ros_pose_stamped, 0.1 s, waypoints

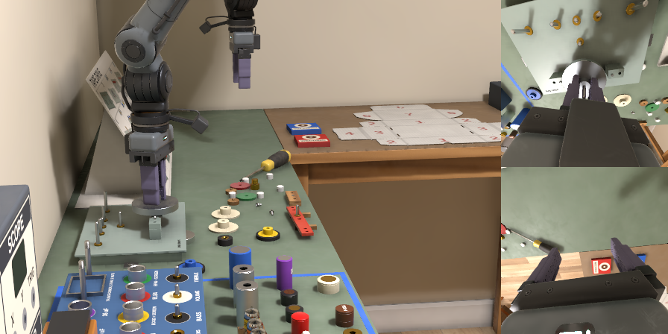R 138 -223 180, 1 3 -100, 6 -100 -3, 94. L 337 380 80, 0 0 -100, -33 -94 0, 21. Base. Camera 267 1793 526, -7 -96 -27, -100 8 -2
right_pose: {position: {x: 0.1375, y: -0.2233, z: 0.1799}, orientation: {x: -0.999, y: -0.032, z: -0.007, w: 0.014}}
right_gripper: {position: 0.0940}
left_pose: {position: {x: 0.3369, y: 0.3797, z: 0.0796}, orientation: {x: 0.986, y: -0.169, z: -0.001, w: 0.000}}
left_gripper: {position: 0.0214}
base: {forward: 0.0000, left: 0.0000, turn_left: 0.000}

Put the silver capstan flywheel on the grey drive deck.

right_pose: {position: {x: 0.1380, y: -0.2235, z: 0.1799}, orientation: {x: -0.999, y: -0.028, z: -0.010, w: 0.013}}
left_pose: {position: {x: 0.3379, y: 0.3794, z: 0.0730}, orientation: {x: 0.986, y: -0.165, z: -0.001, w: -0.001}}
left_gripper: {position: 0.0000}
base: {forward: 0.0004, left: -0.0005, turn_left: 0.000}
